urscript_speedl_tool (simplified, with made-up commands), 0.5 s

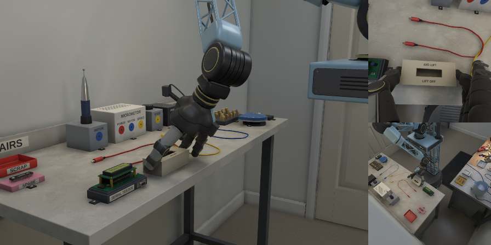R -37 270 892, -46 83 32, 51 -5 86, 121, tips 0 -75 176, 30 108 170, 0 70 179, -30 98 175. Base. Camera 306, 0 21 98, 100 -1 0

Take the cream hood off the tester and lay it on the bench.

speedl(in_tool([0.000, 0.000, 0.000, 0.00, 0.00, 0.00]), a=5)
rq_move(50)
set_thumb([0.000, -0.073, -0.001])
set_index([0.000, 0.000, 0.000])
set_middle([0.000, 0.111, 0.014])
set_ring([0.000, 0.000, 0.000])
set_base([0.000, 0.000, 0.000])
